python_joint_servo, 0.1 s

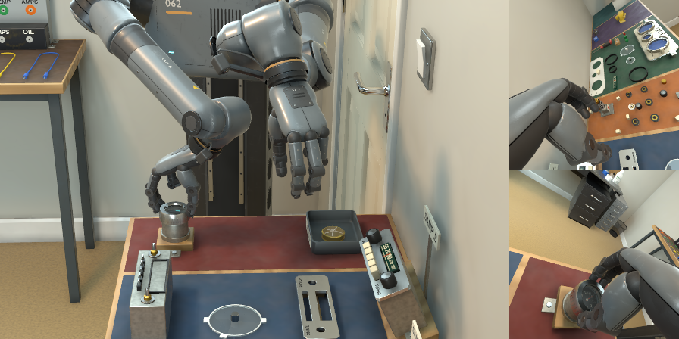R joints 103 11 -112 60 -70 97 -18, 499 28 879, 0 0 -100, -20 -98 0, 50, tips 17 13 123, 27 80 125, 6 80 125, -14 43 56. L joints 71 21 -8 50 3 -91 42, 776 294 1097, 0 0 -100, -82 -57 0, 54, tips 16 -12 124, 27 -82 124, 6 -82 124, -13 -40 67. Torso joints 632. Camera 1886 454 1631, -89 -17 -42, -19 98 0
right.servo_j([1.792, 0.184, -1.951, 1.039, -1.225, 1.693, -0.322])
right.gripper.move(0.050)
right.move_thumb(0.017, 0.013, 0.123)
right.move_index(0.027, 0.080, 0.125)
right.move_middle(0.006, 0.080, 0.125)
right.move_ring(-0.014, 0.043, 0.056)
left.servo_j([1.240, 0.370, -0.145, 0.880, 0.059, -1.595, 0.725])
left.gripper.move(0.054)
left.move_thumb(0.016, -0.012, 0.124)
left.move_index(0.027, -0.082, 0.124)
left.move_middle(0.006, -0.082, 0.124)
left.move_ring(-0.013, -0.040, 0.067)
torso.move(0.632)

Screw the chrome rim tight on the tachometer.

right.servo_j([1.702, 0.177, -1.938, 0.869, -1.029, 1.762, -0.027])
right.gripper.move(0.035)
right.move_thumb(0.020, 0.050, 0.113)
right.move_index(0.026, 0.061, 0.122)
right.move_middle(0.006, 0.061, 0.120)
right.move_ring(-0.013, 0.043, 0.056)
left.servo_j([1.239, 0.369, -0.145, 0.881, 0.059, -1.597, 0.725])
left.move_thumb(0.017, -0.011, 0.124)
left.move_ring(-0.013, -0.040, 0.066)
